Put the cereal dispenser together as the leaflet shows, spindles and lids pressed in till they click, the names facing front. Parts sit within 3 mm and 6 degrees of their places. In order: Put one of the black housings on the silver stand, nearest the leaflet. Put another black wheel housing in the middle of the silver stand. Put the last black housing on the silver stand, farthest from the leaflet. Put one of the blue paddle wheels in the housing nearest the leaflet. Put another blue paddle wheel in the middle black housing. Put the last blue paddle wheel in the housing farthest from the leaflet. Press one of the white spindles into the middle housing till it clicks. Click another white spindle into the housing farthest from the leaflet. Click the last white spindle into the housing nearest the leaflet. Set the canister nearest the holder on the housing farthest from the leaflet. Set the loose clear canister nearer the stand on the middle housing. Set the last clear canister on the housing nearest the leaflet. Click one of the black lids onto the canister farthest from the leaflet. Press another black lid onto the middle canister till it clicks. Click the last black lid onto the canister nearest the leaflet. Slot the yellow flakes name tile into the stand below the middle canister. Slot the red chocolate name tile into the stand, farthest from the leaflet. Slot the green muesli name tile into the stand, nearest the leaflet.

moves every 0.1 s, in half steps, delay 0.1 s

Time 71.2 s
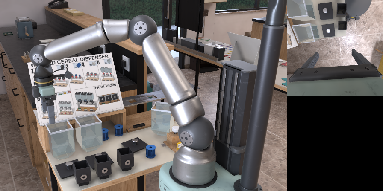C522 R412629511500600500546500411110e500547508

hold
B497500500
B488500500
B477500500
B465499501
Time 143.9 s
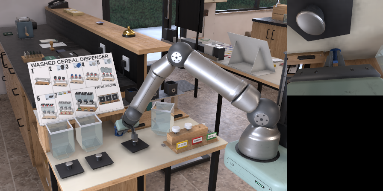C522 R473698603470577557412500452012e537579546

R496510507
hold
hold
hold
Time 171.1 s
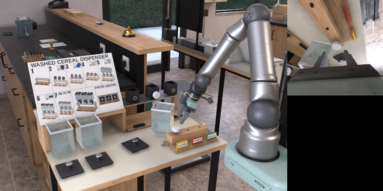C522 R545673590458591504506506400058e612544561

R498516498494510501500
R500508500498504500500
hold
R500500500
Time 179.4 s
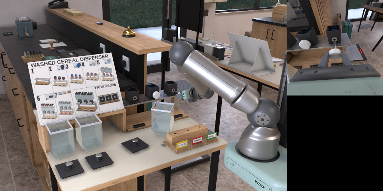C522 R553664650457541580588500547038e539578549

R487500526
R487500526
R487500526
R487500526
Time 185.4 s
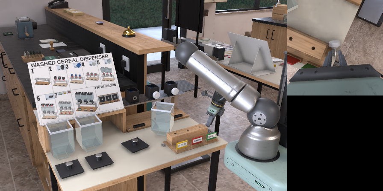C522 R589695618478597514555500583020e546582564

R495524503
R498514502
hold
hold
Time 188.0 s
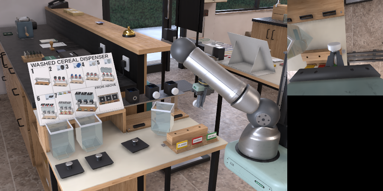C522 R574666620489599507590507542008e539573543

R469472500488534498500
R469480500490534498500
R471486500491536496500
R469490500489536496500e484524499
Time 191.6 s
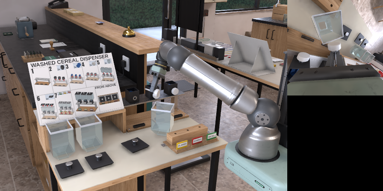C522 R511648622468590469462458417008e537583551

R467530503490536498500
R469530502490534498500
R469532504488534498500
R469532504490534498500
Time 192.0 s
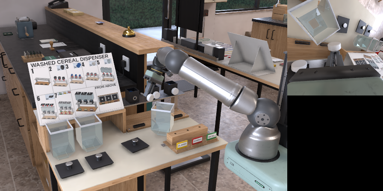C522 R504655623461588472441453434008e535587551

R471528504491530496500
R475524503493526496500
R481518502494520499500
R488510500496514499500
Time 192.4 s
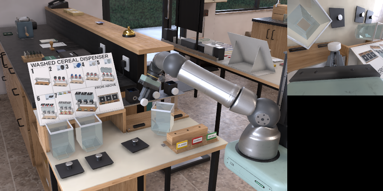C522 R498662624458587475427451453008e533591551

hold
R500502500500502500500
hold
R500500500
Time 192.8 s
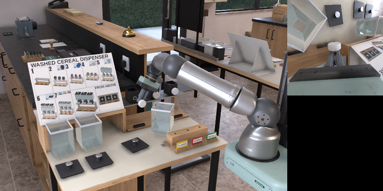C522 R496663623456587476424450459008e533591550

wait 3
R500500502
R497500505
R491500514498500500500
R487500524
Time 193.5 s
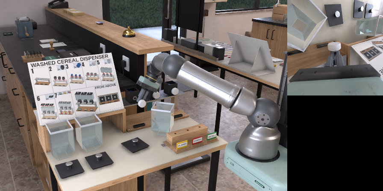C522 R496663624456587476424450459008e533592551

R486500530
R484500527
R485500525
R487500524
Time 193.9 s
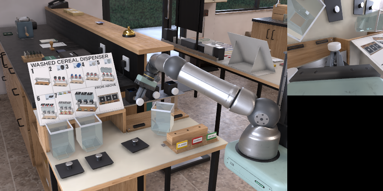C522 R493663630456587475424450459008e535595557

R493500515
R497500505
hold
R500500500
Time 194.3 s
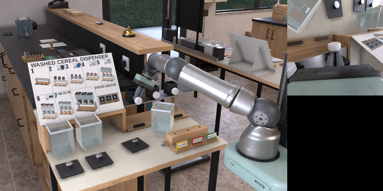C522 R491663633456586475424450459008e536598561

hold
hold
R500500500500500500540
R500500500500500500540
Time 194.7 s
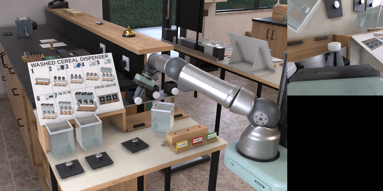C522 R491663633456586475424450459010e536598561

R500500500500500500531
hold
hold
hold
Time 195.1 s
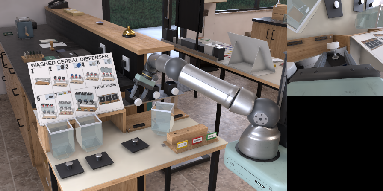C522 R491663633456586475424450459056e536598561

hold
R503500495
R507502487
R508504479502500500500
R513506474
R511504478e487494473
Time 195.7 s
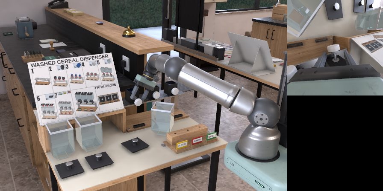C522 R492664631456586476424450459056e535596558

R507504485
R504504493
hold
hold
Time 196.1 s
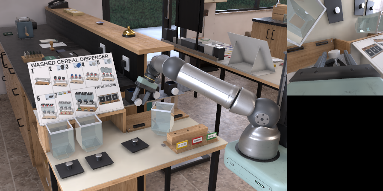C522 R494665627456587476424450459056e533595553

hold
hold
R500502500504500503500
R500504500509500506500
R498506500517500508500
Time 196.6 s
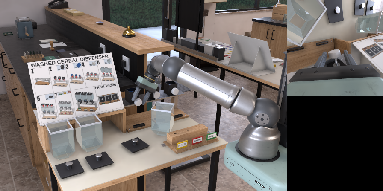C522 R494665627455586477424450458056e533595553

R498506502520500510500
R498506502516500510500
R500504502511500506500
R500502500505500503500
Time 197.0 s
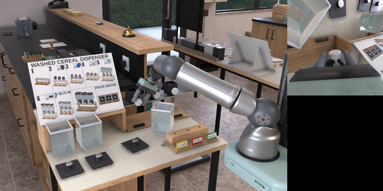C522 R494666627449585488428450452056e531592548

hold
hold
R500500500500500500460
R500500500500500500460
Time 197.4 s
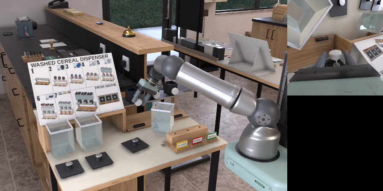C522 R494666627448585490428450451056e531592546

R500502500500500500460
R500502500500500500490
R500500500500500500490
R500500500500500500490
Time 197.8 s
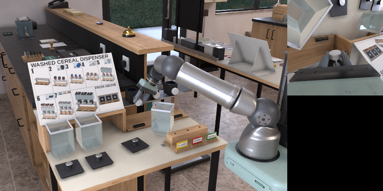C522 R494666627448585490429450451038e531592546

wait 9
R500498500496500497500
R500496498491500494500
R500496498489502494500
R500496500489502494500
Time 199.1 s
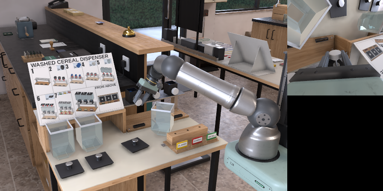C522 R494666627450586487427450452038e531592548

R500494500489500494500
R500494500489500494500
R500494498489500494500
R500494500489500494500
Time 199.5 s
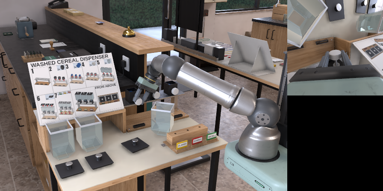C522 R494665627454587480425450457038e532593551

R496496511
R488500520
R487500524
R487500524
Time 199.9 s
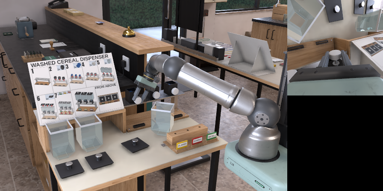C522 R492664629457587476423451459038e534596556

R490500520
R491500513
R494500509
R494502509502500502500
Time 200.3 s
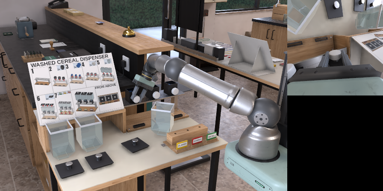C522 R491664632457587475423451460038e536598560

hold
R496502507
R500502502
R503502495
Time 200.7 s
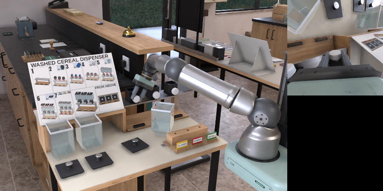C522 R491664632457587475423450460038e536598561

R504502493
hold
hold
hold
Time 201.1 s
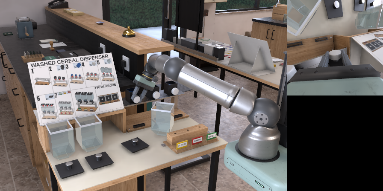C522 R491664632456587477423450460038e535597559

hold
hold
hold
R501500496498500500512
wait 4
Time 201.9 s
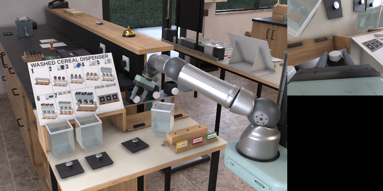C522 R491664631456587476423450460050e535597559

hold
R507496497
R512488492
R520480482
R528476471
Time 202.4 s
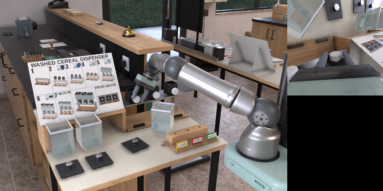C522 R493662630456587476423450460050e535596558

R537474457
R542474445e489460443
R541478441
R534486446
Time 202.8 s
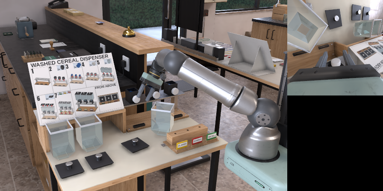C522 R501657620456586476423450460050e533587548

R525490458
R516494471
R507498485
hold
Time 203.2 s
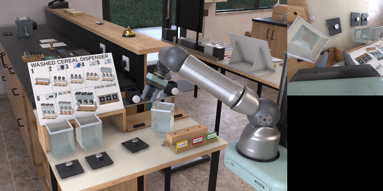C522 R506655612456586476423450460050e533581539

hold
B501500500
B508500500
B521500500
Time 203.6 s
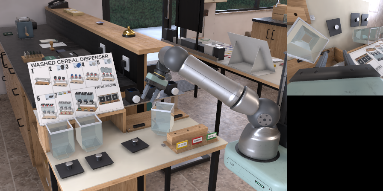C522 R506655612456587476423450460050e533581538

B535500500
B546500501
B554501501
B559501500
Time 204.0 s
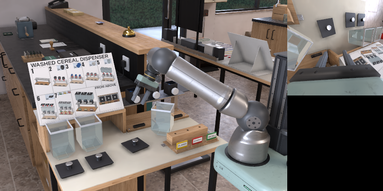C522 R491655604456586476423450460050e521581532

B559500500
B556500501
B548500501
B537500500
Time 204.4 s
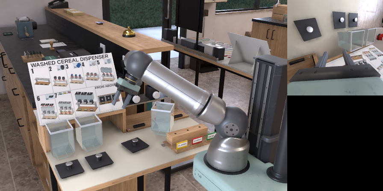C522 R468655591456587476423450460050e498581520

B524500500
B510500500
hold
hold
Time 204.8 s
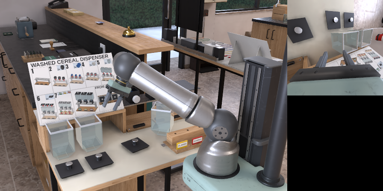C522 R460655587456587476423450460050e488581514

R511498504504498501540 B501500500
R525498507510494502540
R544494515515488505540
R563492523521486506520
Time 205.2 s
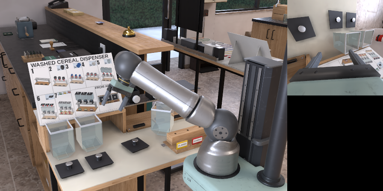C522 R464655588456587479425451455090e488580514

R578488528527484508500
R582488529529480506500e515480507
R585488532529478506500e516484513
R585490532529480508500e519482518
